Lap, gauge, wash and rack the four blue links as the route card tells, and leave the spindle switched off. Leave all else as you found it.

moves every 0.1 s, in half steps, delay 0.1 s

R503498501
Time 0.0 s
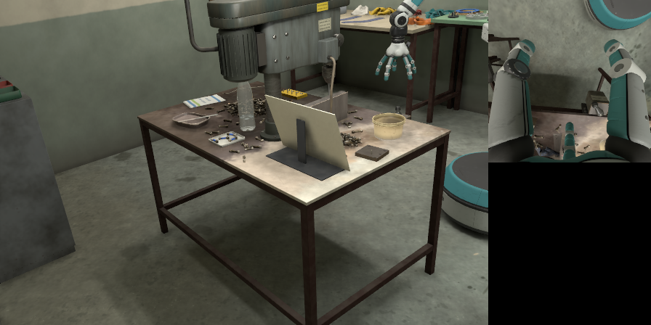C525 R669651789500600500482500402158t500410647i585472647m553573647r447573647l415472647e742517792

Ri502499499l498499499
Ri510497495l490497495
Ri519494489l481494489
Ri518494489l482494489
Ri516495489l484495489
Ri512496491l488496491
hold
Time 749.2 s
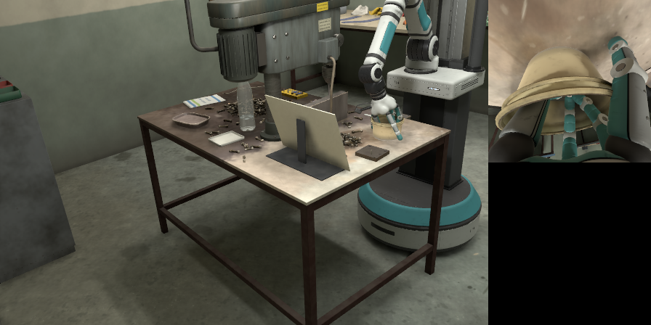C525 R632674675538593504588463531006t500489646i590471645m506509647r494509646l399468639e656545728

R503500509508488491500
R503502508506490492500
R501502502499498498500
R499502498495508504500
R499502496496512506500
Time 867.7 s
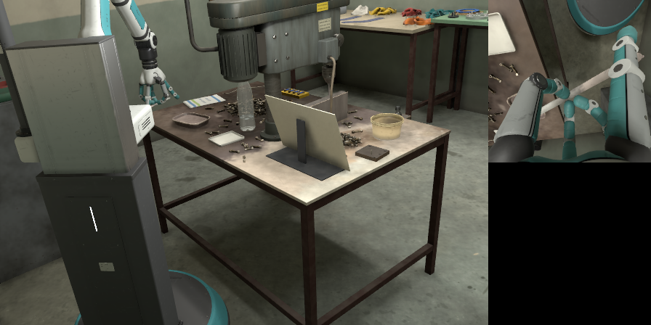C525 R398633693500600500412500548012t500487633i601467639m509511633r491511633l403468642e387499619

B520512481
B515509486
B509506492
B503503496
B502505495
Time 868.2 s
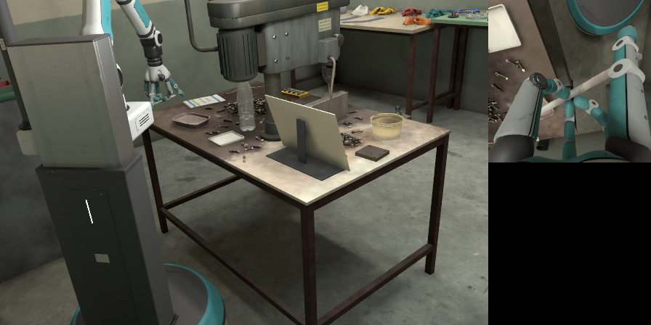C525 R401633701500600500415500553012t500487633i601467639m509511633r491511633l403468642e386499629

B504512488
B508521478
B512530469
Rt500504496m498497497r501498499 B516538462
B518545455
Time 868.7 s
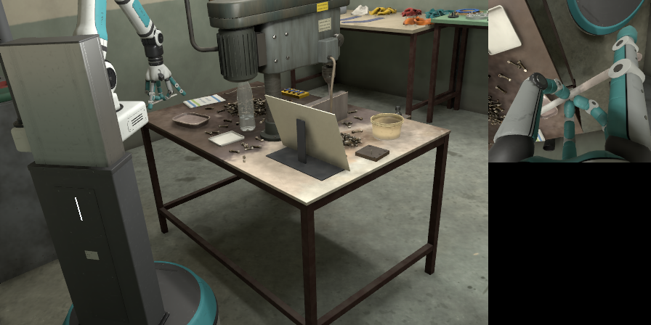C525 R401633705500600500420500559012t500487633i601467639m509511633r491511633l403468642e381499634

B521550449
B523555443
B525558439
B526561437
B527562436
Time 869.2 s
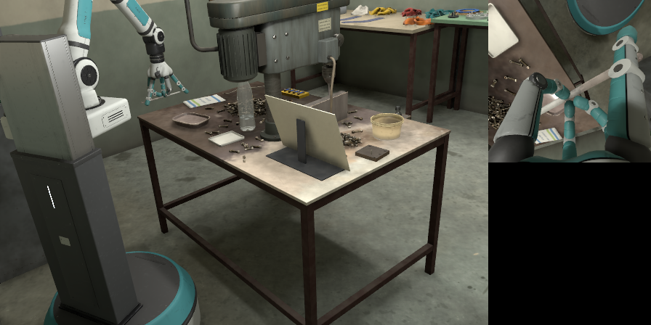C525 R401633716500600500434500575012t500487632i601467639m508512632r491512633l403468642e367499651

B527562436
B526560437
B524557440
B523554444
B521549449
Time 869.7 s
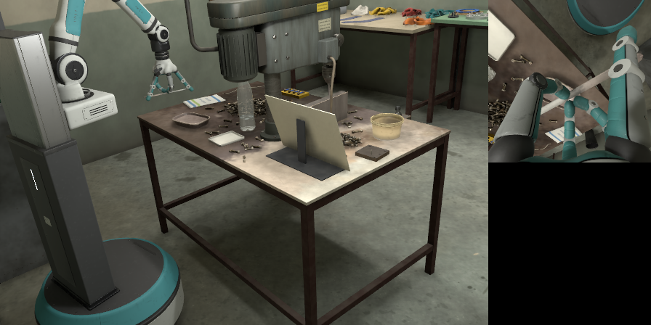C525 R404633728500600500452500588012t500487632i601467639m508512632r491512633l403468642e356499674

B518544455
Rt500503498m499496498 B514537462
B511529469
B508521478
B505512487
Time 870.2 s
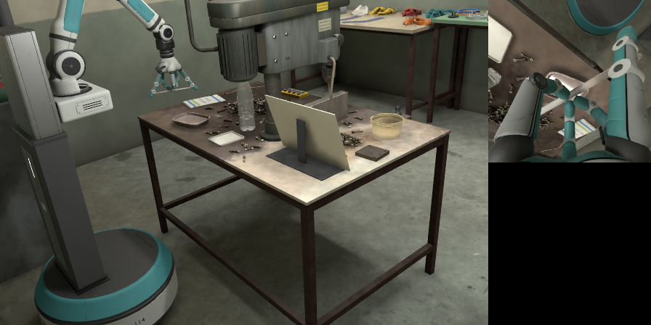C525 R408633737500600500468500595012t500487632i601467639m508512633r492512633l403468642e351499690

hold
hold
hold
hold
hold
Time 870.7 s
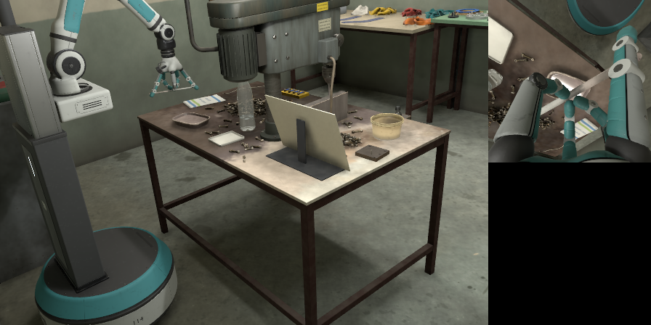C525 R409633737500600500469500595012t500487632i601467639m508512633r492512633l403468642e351499692

hold
hold
R508510504r500497498
R518524515
R533542529
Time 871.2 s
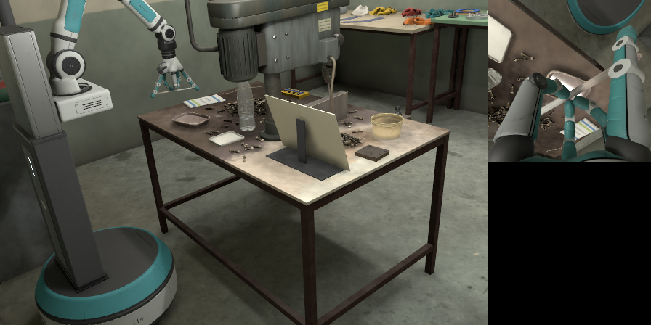C525 R410635738500600500469500595012t500487632i601467639m508512633r491512633l403468642e352499694

R545558540500502500500
R552570546
R554572547
R553570545
R548564543501502497500
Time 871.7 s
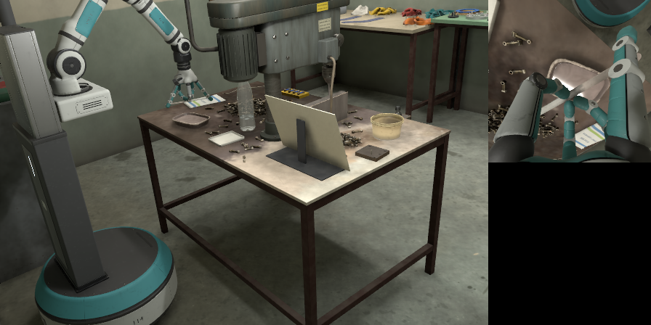C525 R423652751499600499470500595012t500487632i601467639m508511633r491511633l403468642e368512707

R536548532
R524528519
R511510507
R502502499
hold
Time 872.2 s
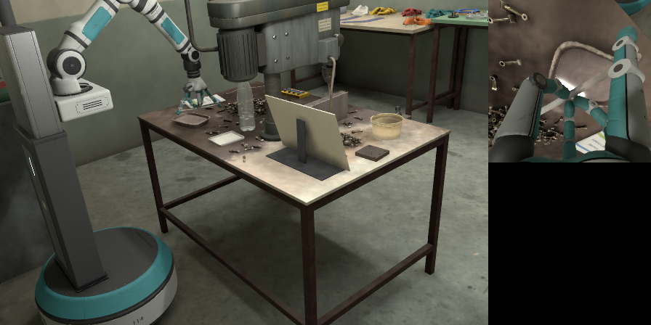C525 R430662757500600500471500596012t500487632i601467639m508511633r491511633l403468642e377523714

hold
R497506499
R497518499
R495532498
R493540498m500496498
